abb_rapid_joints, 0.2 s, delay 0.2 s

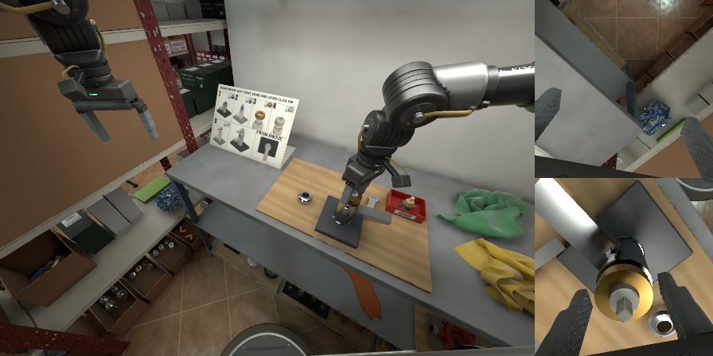R joints 123 37 -117 120 -72 19 139, 460 -263 151, 0 0 -100, -51 86 0, 61. L joints 139 29 -129 85 -83 42 134, 542 327 309, 0 0 -100, 0 100 0, 110. Torso joints 724. Base. Camera 132 -3 544, 72 -3 -70, -4 -100 0
T_ROB_R: MoveAbsJ [122.8,37.1,-116.8,120.4,-72.1,19.3,139.4], vmax, fine, tool0;
T_ROB_R: g_MoveTo 61.3;
T_ROB_L: MoveAbsJ [138.6,28.8,-129.3,85.2,-83.4,41.9,134.0], vmax, fine, tool0;
T_ROB_L: g_MoveTo 110.0;
Set_torso [724.3];
Set_base [0.0,0.0,0.0];

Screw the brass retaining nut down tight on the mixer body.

T_ROB_R: MoveAbsJ [123.9,36.7,-118.4,120.7,-70.8,19.5,116.5], vmax, fine, tool0;
T_ROB_R: g_MoveTo 57.3;
T_ROB_L: MoveAbsJ [138.7,28.7,-129.4,85.1,-83.5,42.0,133.9], vmax, fine, tool0;
Set_torso [723.1];
Set_base [0.3,0.0,0.0];
